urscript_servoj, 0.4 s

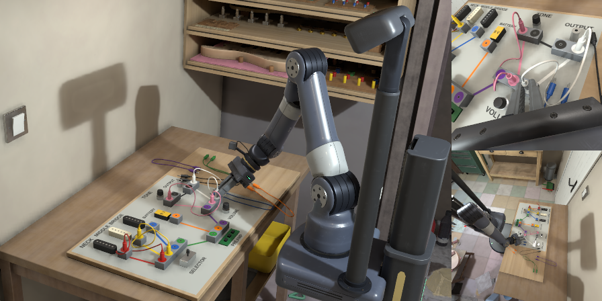R joints 34 36 115 76 45 -139, 454 -79 62, 55 46 -70, 65 -76 1, 10. Torso joints 508. Base. Camera -272 1505 1035, 37 -82 -43, -90 -43 5
servoj([0.5922, 0.6290, 2.0022, 1.3330, 0.7916, -2.4308])
rq_move(231)
set_torso([0.508])
set_base([0.000, 0.000, 0.0000])

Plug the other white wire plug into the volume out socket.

servoj([0.5862, 0.6657, 2.0005, 1.3623, 0.7716, -2.4701])
rq_move(254)
set_torso([0.507])
set_base([0.000, 0.000, -0.0003])
